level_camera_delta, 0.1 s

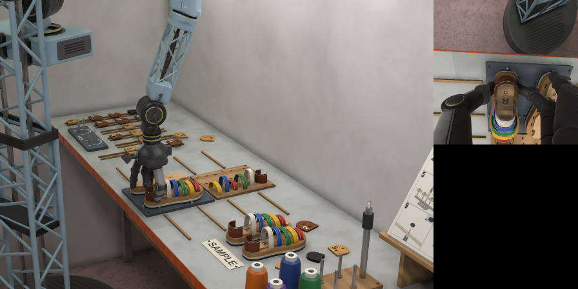R -195 963 2031, 0 100 1, -48 -1 88, 37, tips 0 -31 174, 30 95 176, 0 30 175, -30 95 176. Base. Camera 1020, 0 36 93, 100 -1 0

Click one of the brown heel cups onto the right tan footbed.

R500509501499500500485t500528490i500500500m500456482r500499500 B500500500
